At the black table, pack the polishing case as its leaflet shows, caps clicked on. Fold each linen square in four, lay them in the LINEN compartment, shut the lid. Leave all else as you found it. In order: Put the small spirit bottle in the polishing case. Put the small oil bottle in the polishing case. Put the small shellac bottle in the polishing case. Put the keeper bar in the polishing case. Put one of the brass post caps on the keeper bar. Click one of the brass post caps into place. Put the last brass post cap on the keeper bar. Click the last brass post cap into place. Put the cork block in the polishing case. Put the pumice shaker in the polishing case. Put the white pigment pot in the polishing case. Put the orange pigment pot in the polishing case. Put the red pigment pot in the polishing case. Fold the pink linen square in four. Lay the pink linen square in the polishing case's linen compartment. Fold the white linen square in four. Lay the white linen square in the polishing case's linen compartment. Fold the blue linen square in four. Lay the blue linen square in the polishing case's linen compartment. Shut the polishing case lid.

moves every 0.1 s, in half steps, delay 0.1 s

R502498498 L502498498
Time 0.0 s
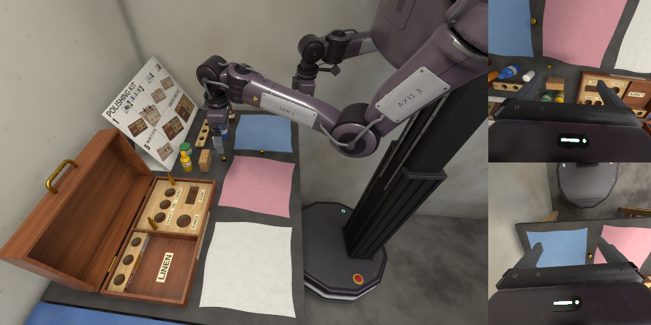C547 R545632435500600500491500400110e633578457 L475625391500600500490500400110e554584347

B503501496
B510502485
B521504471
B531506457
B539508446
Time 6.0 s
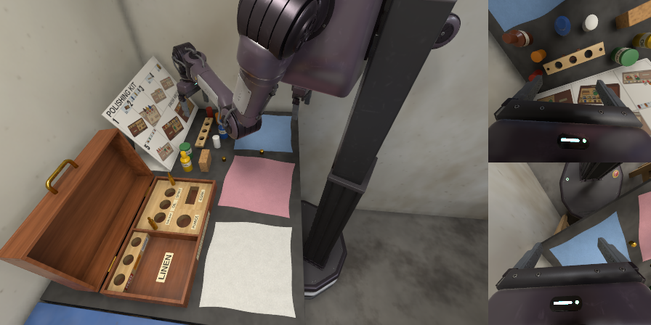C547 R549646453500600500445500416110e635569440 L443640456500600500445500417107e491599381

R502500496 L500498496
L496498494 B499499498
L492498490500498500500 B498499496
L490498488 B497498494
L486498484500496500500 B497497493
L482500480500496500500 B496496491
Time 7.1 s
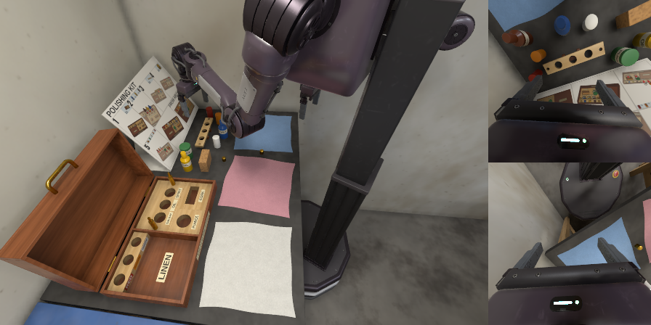C547 R558647453500600500440500420110e642569436 L443640456500600500445500416107e494599382

L467498471500494500500 B492494484
L465498469500494498500 B492494483
L465498469500494500500 B492494483
L500498498500500500500 B500500500
L516498510
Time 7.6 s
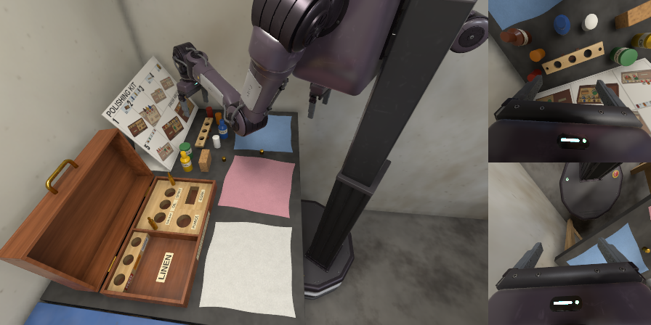C547 R566647453500600500436500423110e650569431 L444640456498600498445498416107e495599384

hold
hold
hold
hold
hold
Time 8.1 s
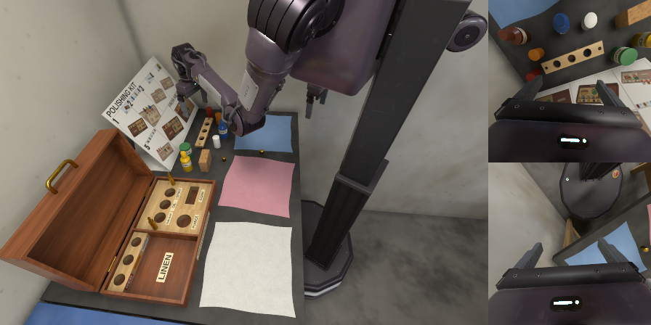C547 R564647453500600500437500423110e649569432 L442640456500600498446498416107e495599384

hold
hold
hold
L500498498500500500500
hold
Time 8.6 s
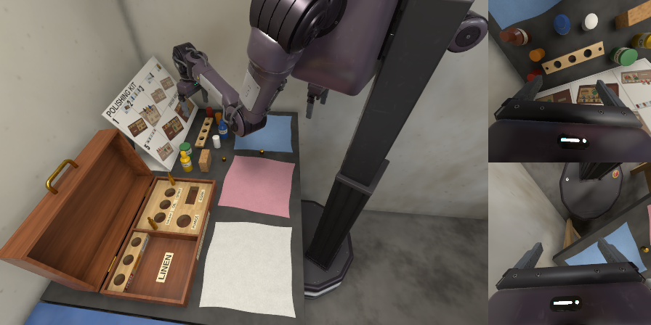C547 R564647453500600500437500423110e649569432 L442640456499600498446498416107e495599384

hold
hold
hold
L502500498502502500500
L506502496504506504500
L512504494508510506500
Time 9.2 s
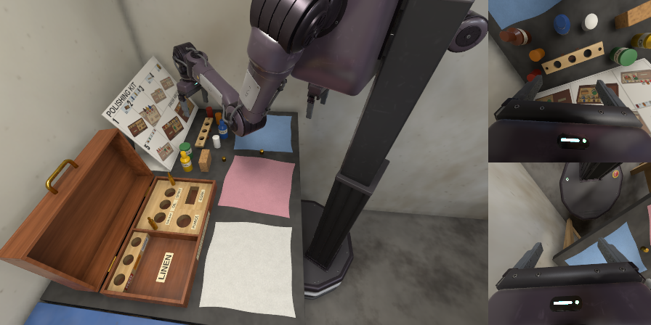C547 R564647453500600500437500423110e649569432 L443640456498600499445498416107e495599383

L516506494512516510500
L518508494514522514500
L520506494514526512500
L522506494510528510500
L524506494506530506500
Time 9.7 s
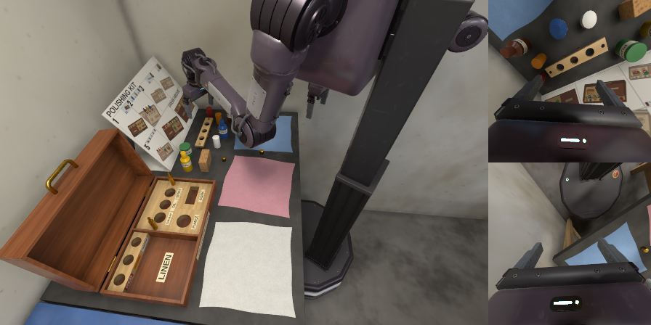C547 R564647453500600500437500423110e649569432 L447642455489599511430501428107e503603373

L524504492502532502500
L524502490500532500500
L526504490500532498500
L524502492500532500500
L522502492500530500500
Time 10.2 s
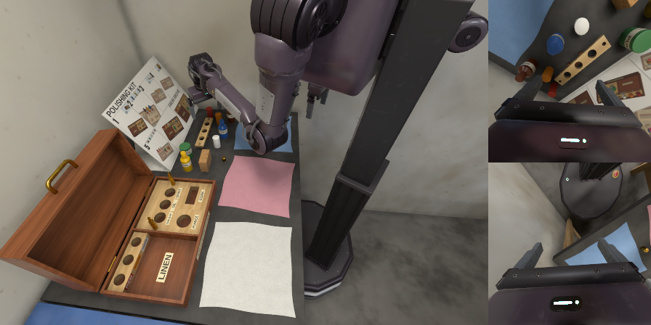C547 R564647453500600500437500423110e649569432 L453644453492598515414501450107e509605371

L514500494500518500500
hold
L502500498500500500492
L508500496498510500500
L516502492494522498500e502500496
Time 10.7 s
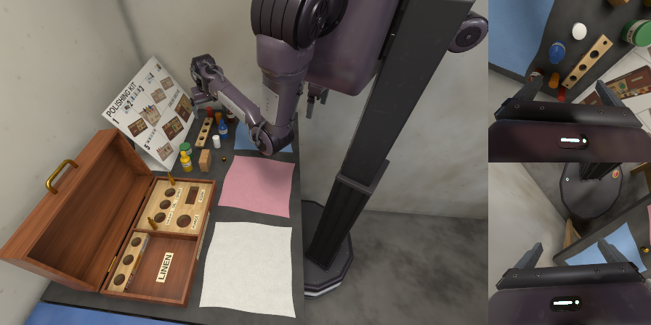C547 R564647453500600500437500423110e649569432 L457644452494598516407500464107e512605371

L516500492496520498500e498500496
L508500496498508500500e496500496
Le494500498
L504500496498506500487
L516500492492518498500
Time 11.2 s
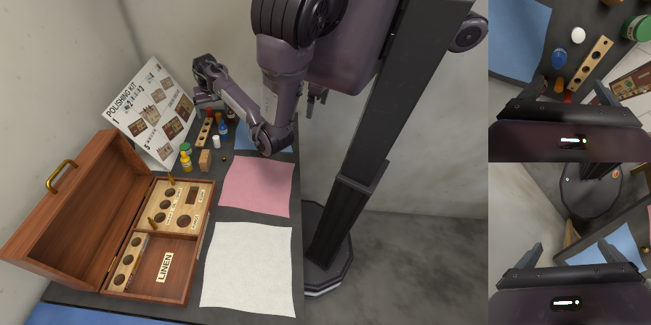C547 R564647453500600500437500423110e649569432 L459644451496599514403500475093e511605370

L524502490490526498488
L526502488488530498500
L524502488488530498490
L520500490490526500500
L518500492492520500496
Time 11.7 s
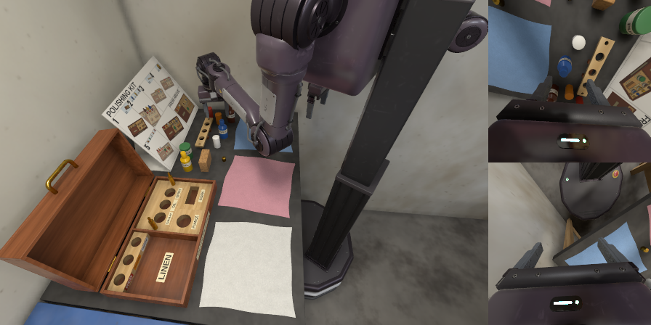C547 R564647453500600500437500423110e649569432 L464645449500600505400500497064e511605370

L514500494494514498500
L508500494496510498500
L504500496
hold
hold
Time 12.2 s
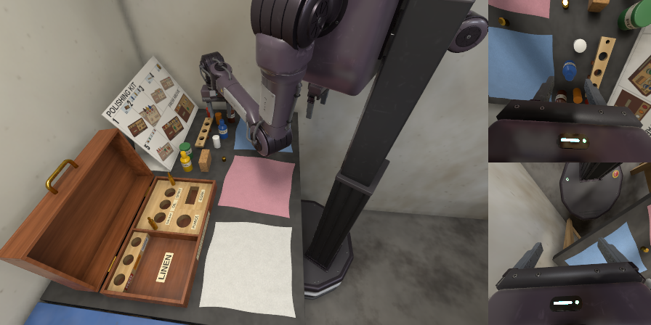C547 R564647453500600500437500423110e649569432 L467645448501600500400501510060e511605370

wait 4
L502498496
hold
hold
hold
L500510498
L500522498500500500497
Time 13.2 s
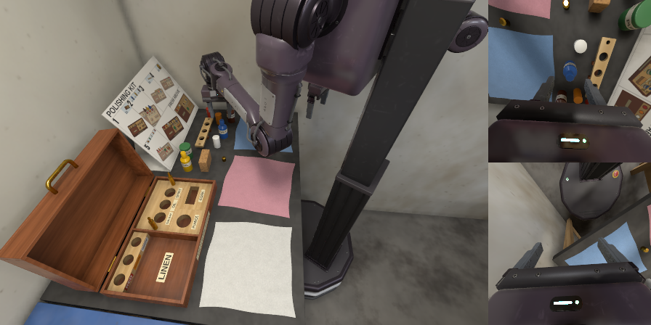C547 R564647453500600500437500423110e649569432 L467645447501600500400501509060e511605370

L500534498
L500542498
L500546498
L500546498502500502496
L500542498
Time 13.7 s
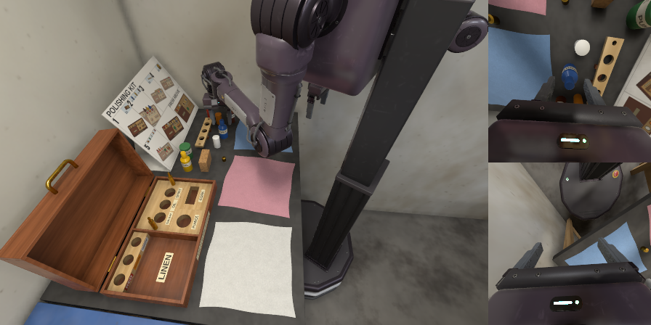C547 R564647453500600500437500423110e649569432 L467657448501600500400501509053e511605368

L500536498
L500526500
L500518500
L502508498
L502502498
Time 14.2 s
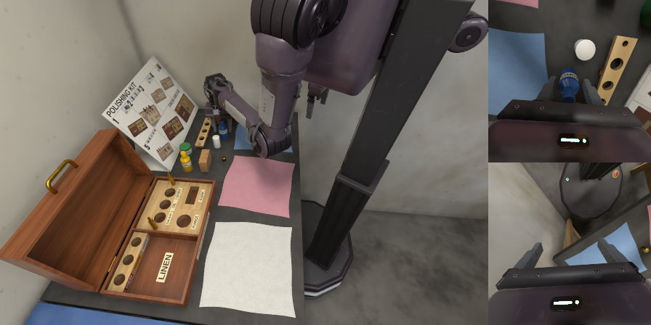C547 R564647453500600500437500423110e649569432 L467665448500600500400500509053e510605368

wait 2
L500498498500500500460
L500498498500500500460
L500498498500500500460
hold
L500498498500500500460
